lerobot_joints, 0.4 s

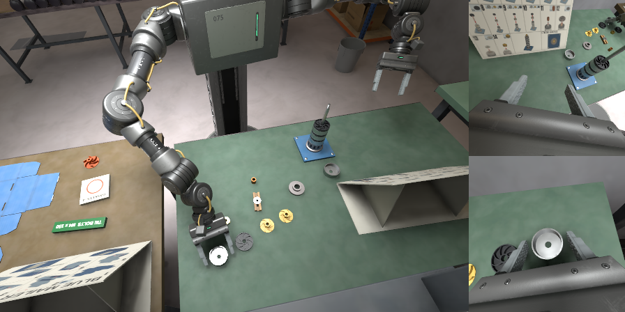R joints 84 29 -119 69 -21 -22 -57, 768 -274 20, 70 6 -71, 9 -100 0, 76. L joints 120 96 -113 120 -53 8 -96, 460 463 215, 58 -41 -71, -57 -82 0, 76. Torso joints 676. Base. Camera 961 -241 790, -57 13 -81, 29 95 -5
{"right_j1.pos": 83.7, "right_j2.pos": 28.8, "right_j3.pos": -118.9, "right_j4.pos": 69.1, "right_j5.pos": -21.4, "right_j6.pos": -21.7, "right_j7.pos": -57.0, "right_grip.pos": 69, "left_j1.pos": 120.2, "left_j2.pos": 95.7, "left_j3.pos": -112.7, "left_j4.pos": 120.2, "left_j5.pos": -53.2, "left_j6.pos": 8.0, "left_j7.pos": -96.1, "left_grip.pos": 69, "t1.pos": 676.0, "forward.pos": 0.0, "left.pos": 0.0, "turn_left.pos": 0.0}

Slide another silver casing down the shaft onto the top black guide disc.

{"right_j1.pos": 83.7, "right_j2.pos": 28.8, "right_j3.pos": -118.9, "right_j4.pos": 69.1, "right_j5.pos": -21.4, "right_j6.pos": -21.6, "right_j7.pos": -57.1, "right_grip.pos": 33, "left_j1.pos": 120.2, "left_j2.pos": 95.7, "left_j3.pos": -112.7, "left_j4.pos": 120.2, "left_j5.pos": -53.2, "left_j6.pos": 8.0, "left_j7.pos": -96.1, "left_grip.pos": 69, "t1.pos": 676.0, "forward.pos": 0.0, "left.pos": 0.0, "turn_left.pos": 0.0}
